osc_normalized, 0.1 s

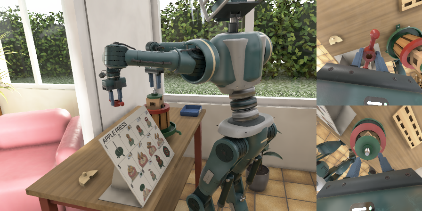R 437 126 322, 0 0 -100, 100 -1 0, 50. L 444 379 287, 0 0 -100, -2 -100 0, 34. Base. Camera -655 1003 648, 74 -60 -30, -65 -76 -6

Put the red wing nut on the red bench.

[0.002, 0.007, -0.001, 0.000, 0.000, 0.000, 0.08, 0.006, 0.072, -0.132, 0.000, 0.000, 0.000, 1.00, 0.000, 0.000, 0.000]
